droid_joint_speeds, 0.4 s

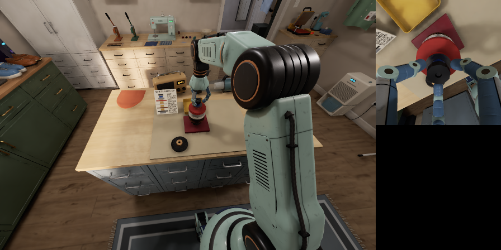R joints -9 31 71 -1 72 165, 571 90 220, 0 0 -100, -91 -41 0, 47, tips 0 -32 147, 27 16 147, -27 15 146. Torso joints 300. Base. Head -6 51. Camera 46 202 667, 62 -7 -78, -11 -99 0

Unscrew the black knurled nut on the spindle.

[0.01, 0.00, 0.00, 0.01, 0.00, -0.01, 0.74, 0.000, 0.015, -0.001, -0.011, -0.007, 0.001, 0.010, -0.005, 0.000, 0.000, 0.000, 0.000, 0.000, 0.00, 0.00]
